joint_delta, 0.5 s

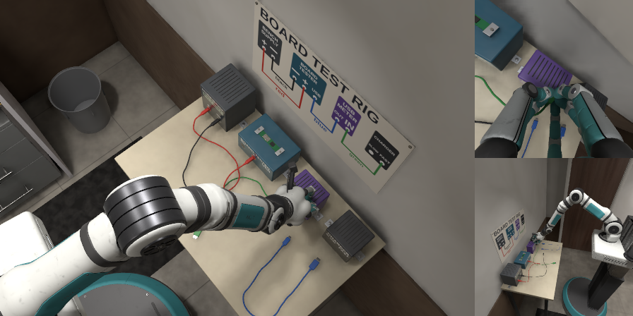R joints 5 55 98 -36 -13 133, 740 -26 137, 61 8 -79, -11 -98 -19, 10, tips 0 -12 145, 10 -3 144, 5 8 144, -8 15 145, -14 -8 145. Torso joints 842. Base. Camera 385 -274 1369, 20 33 -92, 85 -53 -1

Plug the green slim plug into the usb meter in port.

R504516515587432407490t500500500i499500500m501499500r499496499l501504499 B500500500
